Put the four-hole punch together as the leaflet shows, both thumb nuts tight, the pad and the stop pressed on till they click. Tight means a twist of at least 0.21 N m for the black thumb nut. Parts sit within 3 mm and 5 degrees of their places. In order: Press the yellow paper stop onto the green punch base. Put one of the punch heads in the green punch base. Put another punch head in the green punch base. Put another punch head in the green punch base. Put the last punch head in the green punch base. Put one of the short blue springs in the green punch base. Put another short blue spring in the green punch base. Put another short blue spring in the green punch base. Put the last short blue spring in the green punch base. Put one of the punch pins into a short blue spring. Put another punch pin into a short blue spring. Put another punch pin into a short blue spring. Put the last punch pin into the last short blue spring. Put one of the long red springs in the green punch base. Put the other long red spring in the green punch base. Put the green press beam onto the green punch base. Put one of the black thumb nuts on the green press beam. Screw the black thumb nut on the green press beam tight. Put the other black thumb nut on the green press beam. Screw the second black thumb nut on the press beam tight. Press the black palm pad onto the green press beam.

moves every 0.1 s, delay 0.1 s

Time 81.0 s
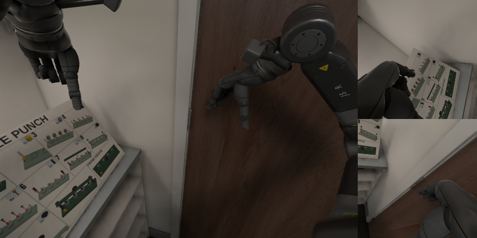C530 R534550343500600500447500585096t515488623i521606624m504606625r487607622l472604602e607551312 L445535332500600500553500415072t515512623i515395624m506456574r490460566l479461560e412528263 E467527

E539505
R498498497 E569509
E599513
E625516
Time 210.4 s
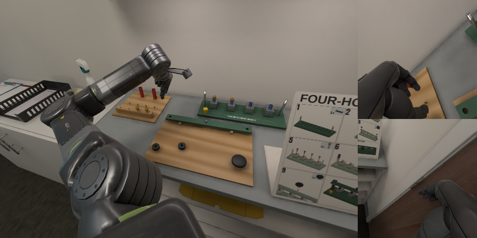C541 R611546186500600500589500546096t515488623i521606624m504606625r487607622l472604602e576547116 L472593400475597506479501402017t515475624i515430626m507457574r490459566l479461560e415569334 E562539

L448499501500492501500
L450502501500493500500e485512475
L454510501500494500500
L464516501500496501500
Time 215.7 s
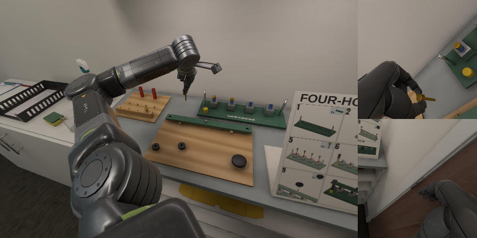C541 R611546186500600500589500546096t515488623i521606624m504606625r487607622l472604602e575547116 L505588397475597508468499405004t515467624i516441625m506455563r490457556l478458551e434557351 E562539

L554497496500507499500
L554497496500507499500
Re500500501 L554497497501507499500e542483511
L553497497501507500500
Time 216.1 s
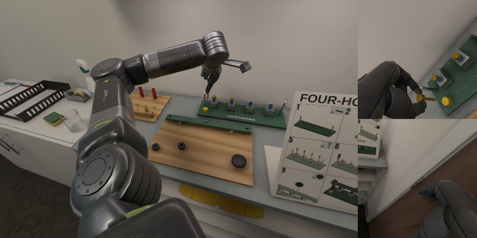C541 R611546186500600500589500546096t515488623i521606624m504606625r487607622l472604602e575547116 L531588395477597510457499410004t515467624i516441625m506455563r490457556l478458551e456549359 E562539

L554496496500507499500
L553497496500507499500
L553497496501507499500
L550499496500506500500e544492499
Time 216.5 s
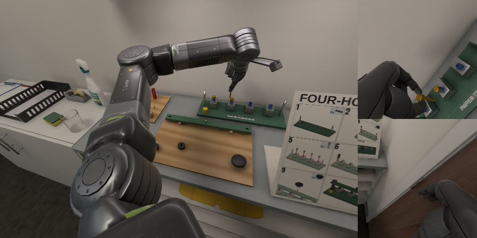C541 R611546186500600500589500546096t515488623i521606624m504606625r487607622l472604602e575547116 L552587394478597512449499414004t515467624i516441625m506455563r490457556l478458551e471545361 E562539

L545501497500504500500e541492496
L531508498501502499500
L515513499
L504509500
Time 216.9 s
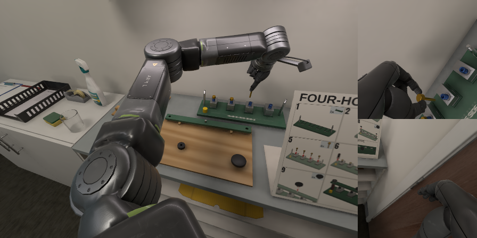C541 R611546186500600500589500546096t515488623i521606624m504606625r487607622l472604602e575547116 L571589392478597514443499418004t515467624i516441625m506455563r490457556l478458551e488543359 E562539

hold
hold
hold
hold
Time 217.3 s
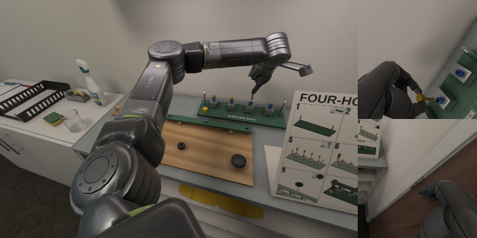C541 R611545186500600500589500546096t515488623i521606624m504606625r487607622l472604602e575547116 L572591392479597514443500418004t515467624i516441625m506455563r490457556l478458551e489543359 E562539

hold
L498499500
hold
hold
hold
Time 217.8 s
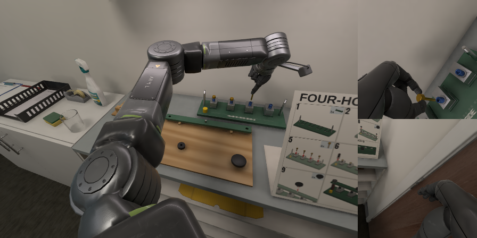C541 R611546186500600500589500546096t515488623i521606624m504606625r487607622l472604602e575547116 L572591392479597514443500418004t515467624i516441625m506455563r490457556l478458551e489543359 E562539

L498500499501500499500
L498502499502500498500
L498504499502500498500
L498504499
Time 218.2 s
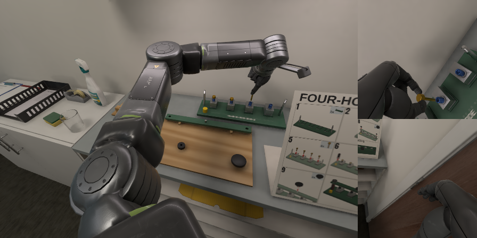C541 R611546186500600500589500546096t515488623i521606624m504606625r487607622l472604602e575547116 L572591392481597516443503418004t515467624i516441625m506455563r490457556l478458551e487543359 E562539

L499503500501500499500
L500502500
L500501499
L499501499
